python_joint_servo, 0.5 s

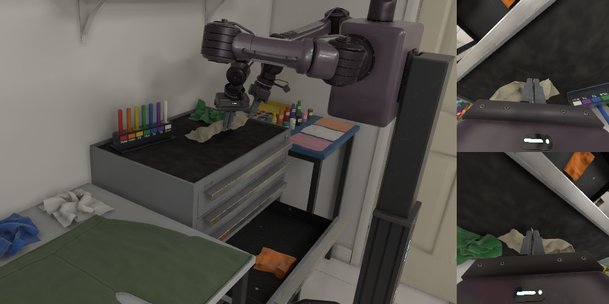R joints 102 40 -112 111 -59 -6 121, 492 -99 1056, 23 18 -95, -62 78 0, 3. L joints 97 34 -105 108 -64 -9 124, 495 70 1059, 25 -16 -96, 62 79 3, 3. Torso joints 866. Base. Camera -250 1258 1545, 48 -79 -39, -84 -55 7
right.servo_j([1.776, 0.691, -1.952, 1.930, -1.024, -0.101, 2.111])
right.gripper.move(0.003)
left.servo_j([1.698, 0.599, -1.837, 1.885, -1.122, -0.158, 2.162])
left.gripper.move(0.003)
torso.move(0.866)
base.move(0.000, 0.000, 0.000)

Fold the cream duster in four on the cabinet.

right.servo_j([1.911, 0.681, -1.922, 2.056, -1.109, -0.217, 2.222])
right.gripper.move(0.000)
left.servo_j([1.827, 0.672, -1.816, 2.049, -1.184, -0.266, 2.234])
